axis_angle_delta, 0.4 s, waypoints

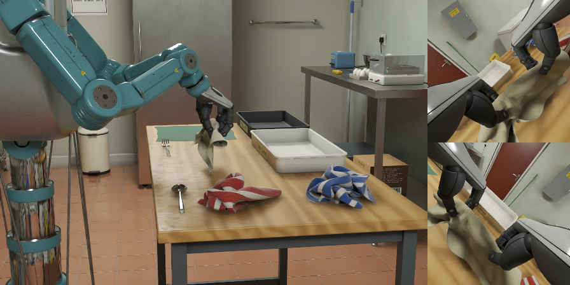R 507 -68 117, -3 10 -99, 98 18 -1, 0, tips 17 35 124, 21 53 126, 4 48 124. L 507 60 117, -3 -10 -99, -98 18 1, 4, tips 16 -35 124, 20 -55 125, 4 -55 125. Base. Camera 292 -1652 437, 13 97 -21, 99 -13 -1

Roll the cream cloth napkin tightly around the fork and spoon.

right position: 2.5 0.2 -2.0; rotation: 0.24 0.68 0.69 0.5; gripper: 0.0; thumb: -0.1 1.4 -0.5; index: -0.1 -1.1 -0.5; middle: 0.0 -0.3 -0.2
left position: 2.5 0.2 -2.0; rotation: -0.10 0.43 0.90 0.8; gripper: 0.0; thumb: 0.1 -1.0 -0.3; index: 0.0 0.5 -0.2; middle: 0.1 0.5 -0.2
base: 0.0 0.0 0.0
